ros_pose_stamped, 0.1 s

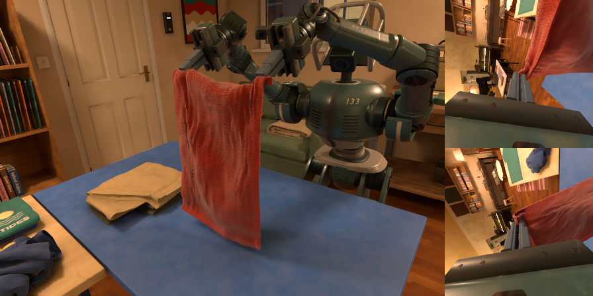R 677 -164 1237, 89 -1 -45, -45 0 -89, 4. L 676 59 1233, 89 0 -45, -45 0 -89, 3. Base. Camera 1146 369 1311, -68 -63 -37, -66 75 -6
right_pose: {position: {x: 0.6771, y: -0.1640, z: 1.2374}, orientation: {x: -0.601, y: 0.603, z: -0.373, w: 0.368}}
right_gripper: {position: 0.0039}
left_pose: {position: {x: 0.6762, y: 0.0586, z: 1.2334}, orientation: {x: -0.602, y: 0.602, z: -0.371, w: 0.370}}
left_gripper: {position: 0.0030}
base: {forward: 0.0000, left: 0.0000, turn_left: 0.000}

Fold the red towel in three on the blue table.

right_pose: {position: {x: 0.6623, y: -0.1638, z: 1.2248}, orientation: {x: -0.607, y: 0.607, z: -0.363, w: 0.361}}
right_gripper: {position: 0.0009}
left_pose: {position: {x: 0.6611, y: 0.0593, z: 1.2214}, orientation: {x: -0.608, y: 0.610, z: -0.359, w: 0.359}}
left_gripper: {position: 0.0060}
